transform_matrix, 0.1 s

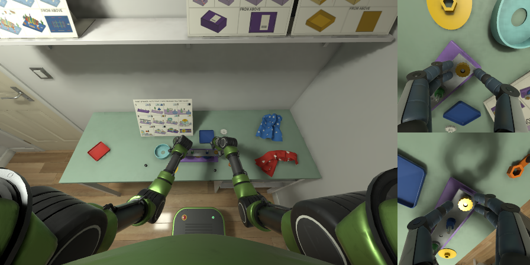R 535 -122 873, 0 0 -100, -80 -60 0, 38, tips 0 -28 145, 12 27 147, -12 27 146. L 535 124 872, 0 0 -100, 80 60 0, 38, tips 0 28 145, 12 -27 146, -12 -27 146. Base. Head 0 57. Camera 103 0 1796, 54 0 -84, 0 -100 0
right matrix: 0.598 -0.801 0.001 0.535 -0.801 -0.598 0.003 -0.122 -0.002 -0.003 -1.000 0.873; gripper: 0.038; thumb: 0.000 -0.028 0.145; index: 0.012 0.027 0.147; middle: -0.012 0.027 0.146
left matrix: -0.600 0.800 0.000 0.535 0.800 0.600 -0.003 0.124 -0.002 -0.002 -1.000 0.872; gripper: 0.038; thumb: 0.000 0.028 0.145; index: 0.012 -0.027 0.146; middle: -0.012 -0.027 0.146
base: 0.000 0.000 0.000
head: 0.001 1.000

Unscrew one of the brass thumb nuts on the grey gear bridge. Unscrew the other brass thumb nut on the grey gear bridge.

right matrix: 0.598 -0.801 0.001 0.535 -0.801 -0.598 0.003 -0.122 -0.002 -0.002 -1.000 0.873; gripper: 0.029; thumb: 0.000 -0.024 0.145; index: 0.012 0.022 0.147; middle: -0.012 0.022 0.146
left gripper: 0.030; thumb: 0.000 0.024 0.145; index: 0.012 -0.023 0.146; middle: -0.012 -0.023 0.146
